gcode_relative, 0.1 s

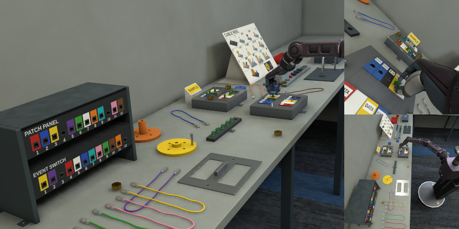R 535 -567 65, 0 0 -100, 99 -16 0, 5, tips 13 26 104, 13 51 106, 5 37 62, -8 34 56, -18 33 50. Base. Camera 256 1039 529, 40 -86 -32, -91 -40 -8

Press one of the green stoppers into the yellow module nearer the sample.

G91 G1 X0.0 Y0.0 Z0.0 A0.0 B0.0 C0.0 S0.0
M100 (thumb) 0.1 1.9 0.0
M100 (index) 0.2 -1.3 0.1
